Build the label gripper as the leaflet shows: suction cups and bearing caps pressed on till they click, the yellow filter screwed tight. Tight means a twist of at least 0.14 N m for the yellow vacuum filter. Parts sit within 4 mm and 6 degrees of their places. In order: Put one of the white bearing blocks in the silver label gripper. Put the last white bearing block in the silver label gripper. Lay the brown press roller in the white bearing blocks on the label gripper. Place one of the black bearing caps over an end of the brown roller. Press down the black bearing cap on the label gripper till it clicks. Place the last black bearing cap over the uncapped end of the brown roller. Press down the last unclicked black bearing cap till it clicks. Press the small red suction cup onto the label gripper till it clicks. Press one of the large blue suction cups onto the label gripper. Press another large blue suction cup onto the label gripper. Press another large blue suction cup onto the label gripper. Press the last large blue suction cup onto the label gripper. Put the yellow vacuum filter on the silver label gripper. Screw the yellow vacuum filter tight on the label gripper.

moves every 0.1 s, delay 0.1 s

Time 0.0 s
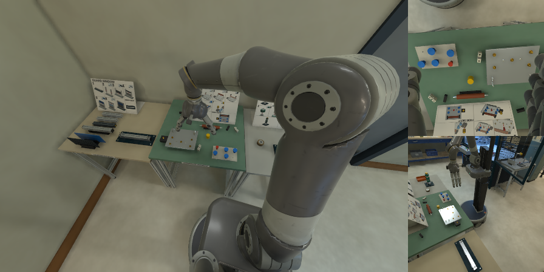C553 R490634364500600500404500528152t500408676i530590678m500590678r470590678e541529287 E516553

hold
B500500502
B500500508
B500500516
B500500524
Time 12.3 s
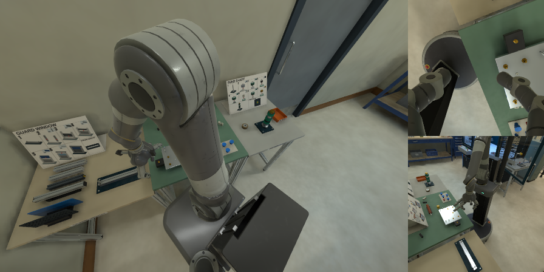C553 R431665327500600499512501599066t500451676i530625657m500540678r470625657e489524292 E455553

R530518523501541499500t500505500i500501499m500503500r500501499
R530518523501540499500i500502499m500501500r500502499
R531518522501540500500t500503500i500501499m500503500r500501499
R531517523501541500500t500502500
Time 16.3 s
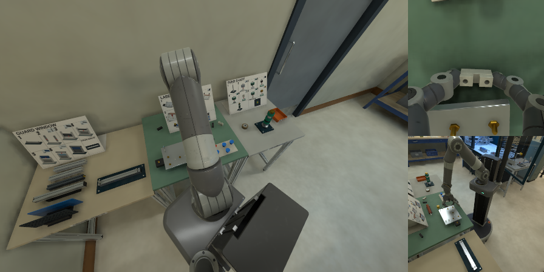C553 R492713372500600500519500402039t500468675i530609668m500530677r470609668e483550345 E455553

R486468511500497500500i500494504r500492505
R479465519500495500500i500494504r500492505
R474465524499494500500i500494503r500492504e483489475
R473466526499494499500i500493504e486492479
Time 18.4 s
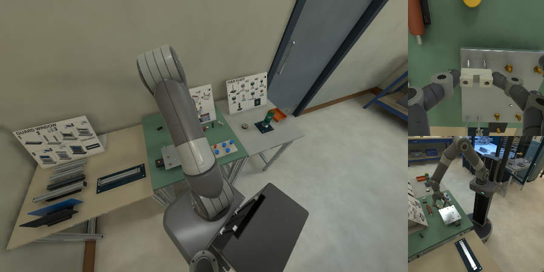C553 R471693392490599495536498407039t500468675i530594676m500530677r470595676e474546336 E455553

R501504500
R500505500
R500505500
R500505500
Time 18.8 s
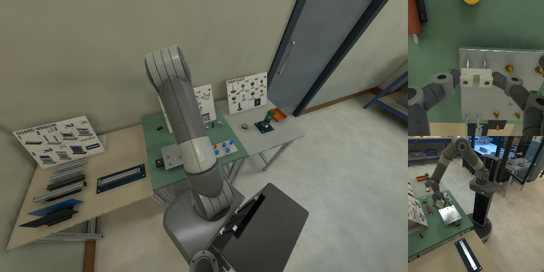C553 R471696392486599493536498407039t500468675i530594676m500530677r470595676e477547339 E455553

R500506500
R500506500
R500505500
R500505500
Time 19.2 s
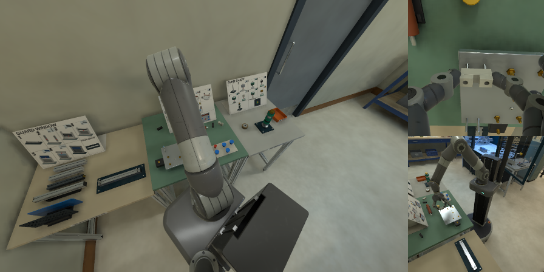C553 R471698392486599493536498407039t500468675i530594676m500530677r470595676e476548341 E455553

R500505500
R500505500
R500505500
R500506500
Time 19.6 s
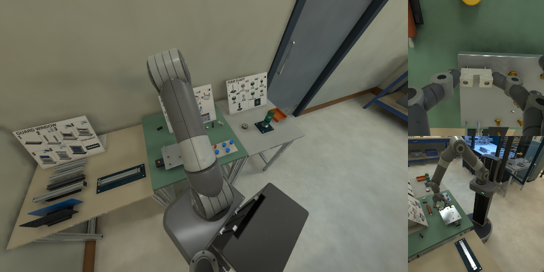C553 R471700392486599493536498407039t500468675i530594676m500530677r470595676e476550342 E455553

R500506500
R500505500
R500505500
R500504500
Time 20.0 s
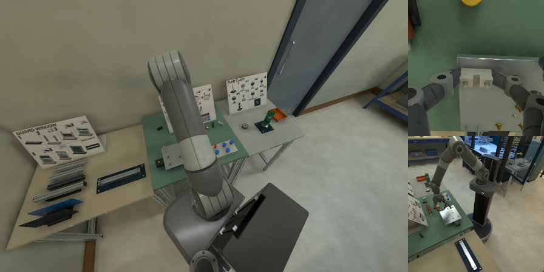C553 R471703392486599493536498407039t500468675i530594676m500530677r470595676e476551344 E455553

hold
hold
R500500500
hold
hold
hold
R500500500
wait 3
Rt500519494m500469488
Rt500509498m500485496
R500501500t500499500m500500501
Rt500498500m500501500
Rt500497500m500502500
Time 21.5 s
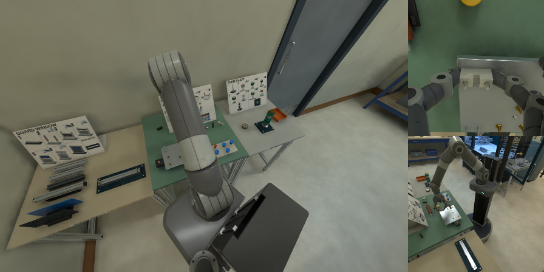C553 R471703392486599493536498407042t500466675i530594676m500532678r470595676e476551344 E455553

Rt500497500m500503500
R500501500t500494500i500511494m500505500r500511494
Ri500520489m500505500r500517491
Ri500520488m500506500r500520488
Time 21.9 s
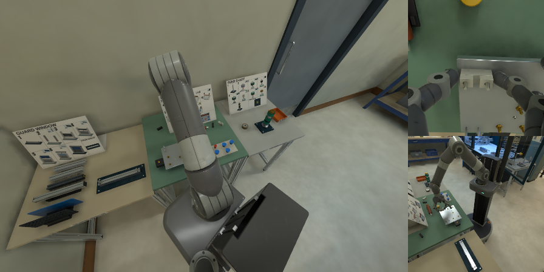C553 R471703392486599493536498407052t500461675i530605671m500536678r470604672e476552344 E455553

Ri500517488r500516489
Ri500511491m500504500r500513490
Ri500508494m500503501
Rm500502501r500505496
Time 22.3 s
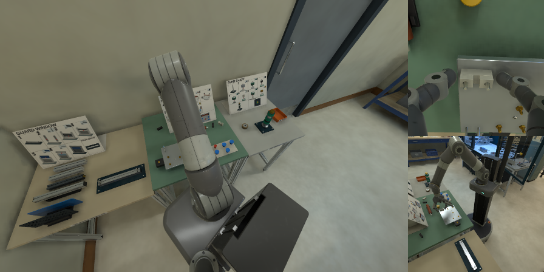C553 R471703392486599493536498407057t500460675i530622659m500540678r470622659e476552344 E455553

R500499500m500501501r500502498
hold
R500493500i500500499m500499500r500501499
R501484500t500498501m500500499r500503497
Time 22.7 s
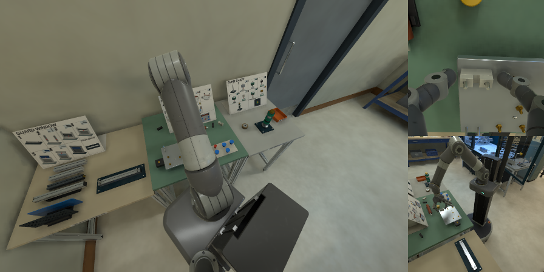C553 R471703392486599493536498407058t500460675i530624658m500541679r470622659e476551344 E455553

R507479505500498500500i500501499
R516478514501496499500
R526486523501494499500t500499500
R534496529501492498500
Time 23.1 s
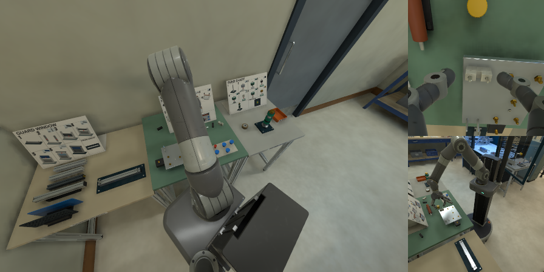C553 R478694398487599493541499409060t500458676i530625656m500541678r470622659e479548341 E455553

R538502533501491498500
R538503533502490498500
R539503533503490498500e519513519
R538503532503491498500e520514519
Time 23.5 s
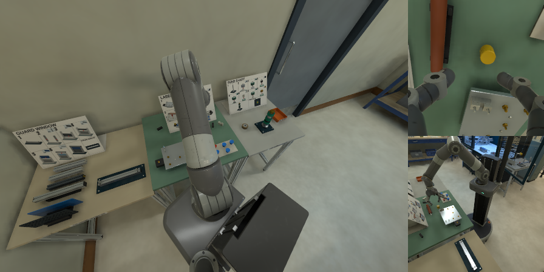C553 R492695410491599494553499415060t500457676i530625657m500541678r470622659e483552348 E455553

R538503532502491498500
R538503533502491498500
R538502533503491498500
R538502532503491498500
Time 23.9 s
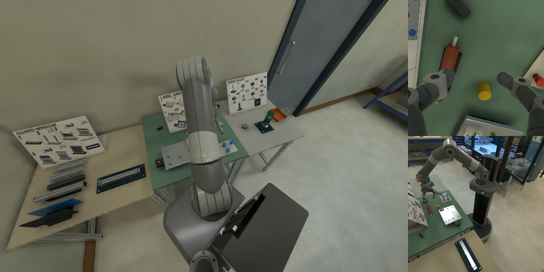C553 R512696427495600496566500425060t500457676i530625657m500541678r470622659e494562358 E455553

R538502532502491498500
R538503533502491498500
R536503532503491498500
R534503529503492498500
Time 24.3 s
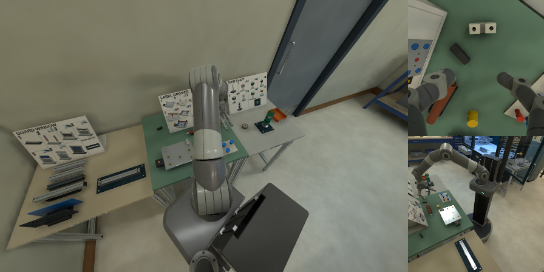C553 R527697439498600497575500434060t500457676i530625657m500541678r470622659e501569364 E455553

R526506521502494498500
R514510512502497499500
R505509505
hold
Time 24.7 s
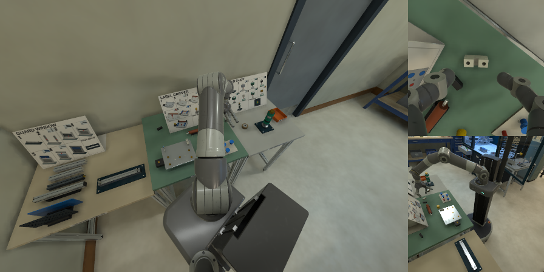C553 R536701447500600499580500440060t500457676i530625657m500541678r470622659e507578369 E455553

hold
hold
R500507500
R500515500500499500500e505508503
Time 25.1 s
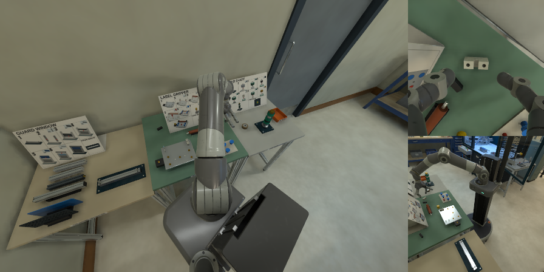C553 R536702447500600500580500440060t500457676i530625657m500541678r470622659e507579369 E455553

R500522499
R500523500
R499521499
R499516500t500504500m500496501r500502498
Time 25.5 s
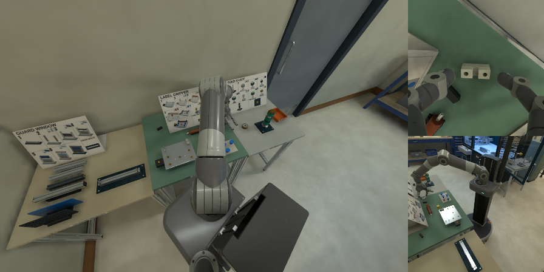C553 R536710447500600500580500441060t500457676i530625657m500541678r470622659e509583371 E455553

R500509500t500512500m500489501
R500504500t500512500m500488500
R500501500t500503499m500496499
R500501500t500509497i500496504m500486496r500501499
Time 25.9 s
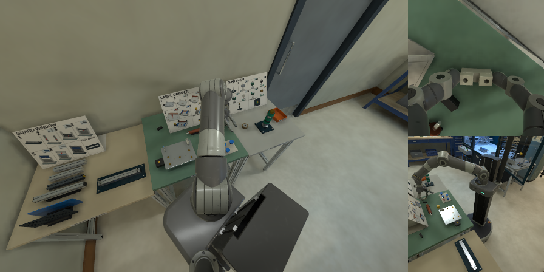C553 R536714447500600500580500441044t500466676i530625657m500533678r470621660e509587372 E455553

Rt500517495i500493506m500474491r500498502
Rt500524492i500493506m500466487r500494505
Ri500492506r500492506
Ri500492506m500466487r500492506
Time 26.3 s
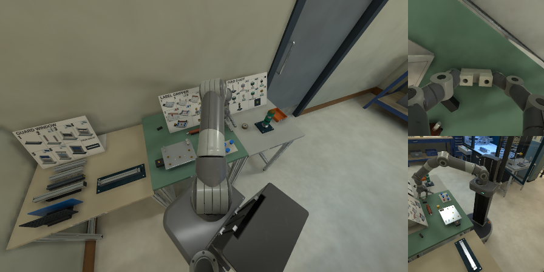C553 R536714447500600500580500440040t500468675i530618662m500530677r470617664e509587372 E455553

R500498500i500492506r500494504
R500490500i500492505r500494504
R498482498500499500500i500492505r500495503
R487479491500491500500i500493504r500495503
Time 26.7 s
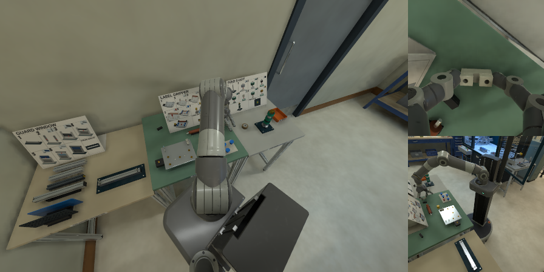C553 R536712447500600500580500441039t500468675i530608670m500530677r470608670e509586372 E455553

R474481482500482500500i500492504r500495503
R466484477500477500500
R463488475499475500500i500494503r500496502
R462490474499474500500i500494502
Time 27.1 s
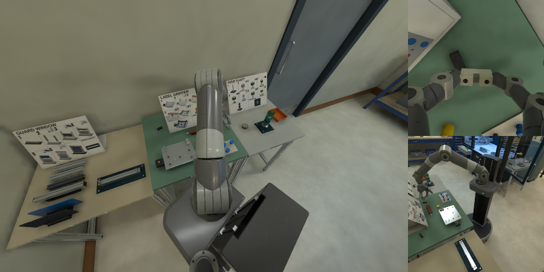C553 R522703438500600501595501470039t500468675i530599674m500530677r470603673e503570365 E455553

R462490474499473500500
R461490474499473500500r500497501e492477484
R461490474499474500500e493478484
R462490474499474500500r500497501
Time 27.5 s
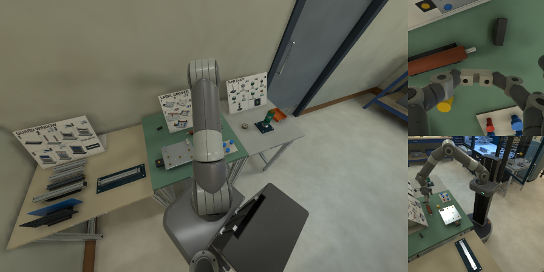C553 R505699427500600500599500511039t500468675i530594676m500530677r470599675e499559357 E455553

R462490474499473500500r500496501
R462490474500473500500
R462490474500474500500
R462490474499474500500
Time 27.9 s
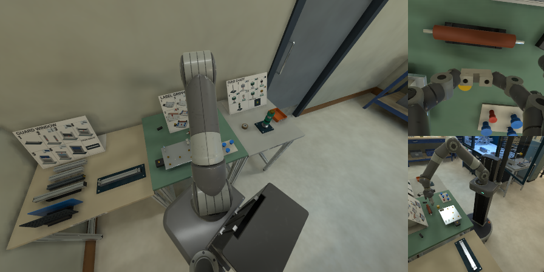C553 R488695415500600501586499551039t500468675i530594676m500530677r470594676e494551349 E455553

R462490474499474500500
R462490475499474500500
R462490474499473500500
R462491474499473500500
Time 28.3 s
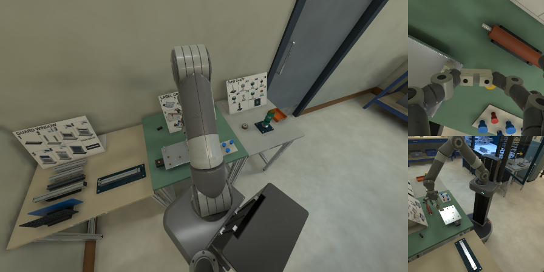C553 R473691405500600500563499578039t500468675i530594676m500530677r470594676e491547344 E455553

R462490474499474500500
R462490474499474500500e496492488
R462490474500474500500
R462490475500474501500
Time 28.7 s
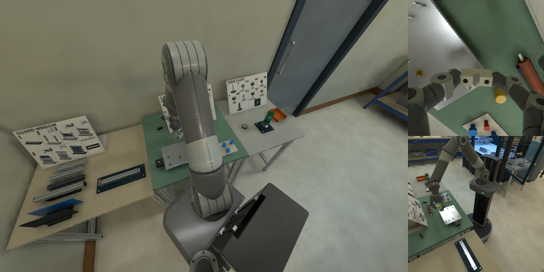C553 R454686392500600501521499598039t500468675i530594676m500530677r470594676e487541336 E455553

R462490474499473500500
R462491475499473500500
R463494475499475500500
R469507478500478500500
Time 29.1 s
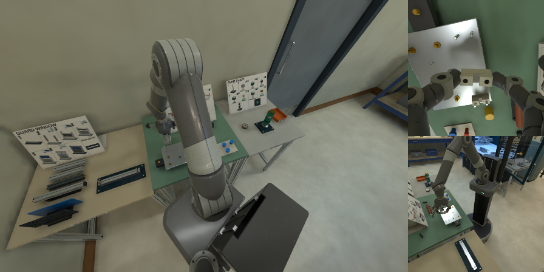C553 R439682382500600500484500599039t500468675i530594676m500530677r470594676e484540333 E455553

R476521484500483500500
R486525492499491501500
R495521498
R501511500
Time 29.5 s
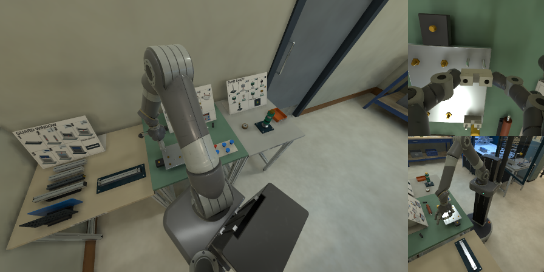C553 R431690376500600500464500593039t500468675i530594676m500530677r470594676e478544335 E455553

hold
hold
R500500500
hold
R499502499501500499500
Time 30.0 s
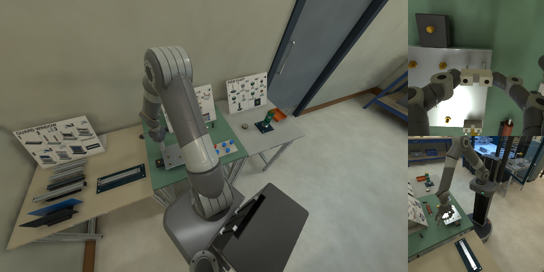C553 R431692376500600500464500593039t500468675i530594676m500530677r470594676e477545337 E455553

R499504499
R499505499
R499505500
R500505500
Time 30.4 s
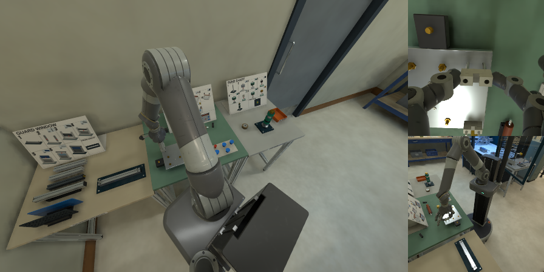C553 R430694376501600500464500593039t500468675i530594676m500530677r470594676e475546337 E455553

R500505500
R500505500
R500505500
R500506500
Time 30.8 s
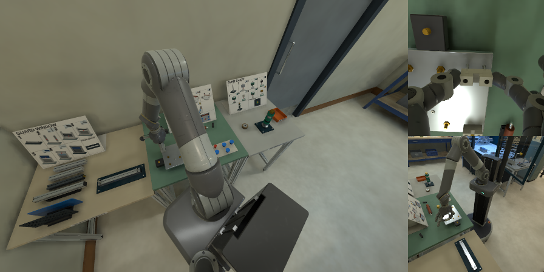C553 R430696376501600501464500593039t500468675i530594676m500530677r470594676e474547338 E455553

R500506500
R500505500
R500505500
R500505500
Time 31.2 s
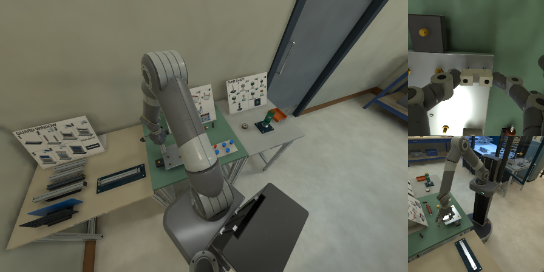C553 R430699376501600500464500593039t500468675i530594676m500530677r470594676e473549340 E455553

R500505500
R500505500
R500505500
R500505500
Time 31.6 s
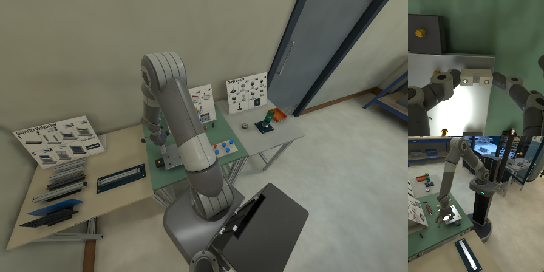C553 R430701376501600500464500593039t500468675i530594676m500530677r470594676e472550340 E455553

R500505500
R500504500
R500502500
hold
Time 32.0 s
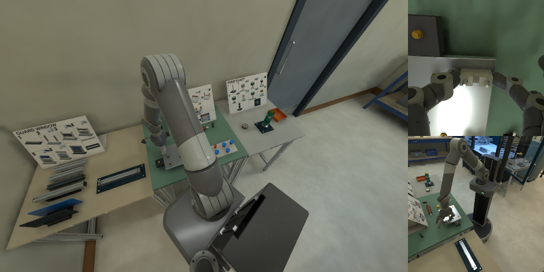C553 R430703376500600501464500593039t500468675i530594676m500530677r470594676e471551341 E455553

hold
R500500500
hold
hold
hold
R500500500
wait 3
Rt500517495m500474491
R500501500t500506499m500491498
Rt500499500m500501500
Rt500498500m500502500
Rt500497500m500503500
R500501500t500496500m500503500
Rt500494500i500513493m500505500r500513493
